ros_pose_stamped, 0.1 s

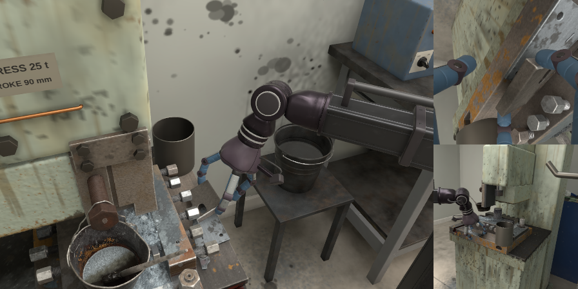R 109 -757 32, 29 -28 -91, 65 -64 41, 78, tips 0 -44 147, 43 18 147, -45 24 147. Camera 646 -564 636, -73 -28 -63, -39 92 4
pose: {position: {x: 0.1094, y: -0.7568, z: 0.0316}, orientation: {x: 0.903, y: 0.377, z: 0.080, w: 0.191}}
gripper: {position: 0.0784}
thumb: {thumb_x: 0.0000, thumb_y: -0.0439, thumb_z: 0.1467}
index: {index_x: 0.0428, index_y: 0.0185, index_z: 0.1472}
middle: {middle_x: -0.0454, middle_y: 0.0236, middle_z: 0.1471}

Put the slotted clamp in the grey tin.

pose: {position: {x: 0.1102, y: -0.7575, z: 0.0613}, orientation: {x: 0.902, y: 0.376, z: 0.082, w: 0.197}}
gripper: {position: 0.0634}
thumb: {thumb_x: 0.0000, thumb_y: -0.0443, thumb_z: 0.1470}
index: {index_x: 0.0193, index_y: 0.0146, index_z: 0.1423}
middle: {middle_x: -0.0224, middle_y: 0.0206, middle_z: 0.1431}
